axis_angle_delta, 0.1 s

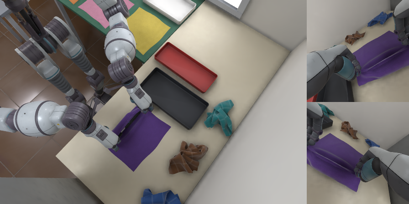R 530 -153 52, -1 0 -100, 100 0 -1, 0, tips 21 57 150, 31 67 154, 6 66 152. L 532 57 53, 0 -1 -100, -100 0 0, 0, tips 21 -53 151, 29 -69 154, 6 -67 152. Base. Camera 784 -165 1047, -22 27 -94, 78 63 0

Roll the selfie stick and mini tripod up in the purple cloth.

right position: 0.6 0.0 -0.4; rotation: 0.29 -0.95 0.07 0.1; gripper: 0.0; thumb: 0.4 1.5 -0.7; index: -0.1 -1.4 -0.6; middle: 0.1 -0.3 -0.1
left position: 0.5 0.1 -0.4; rotation: -0.12 -0.85 0.52 0.1; thumb: 0.3 -1.8 -0.8; index: 0.0 1.5 -0.6; middle: 0.0 0.4 -0.2
base: 0.0 0.0 0.0
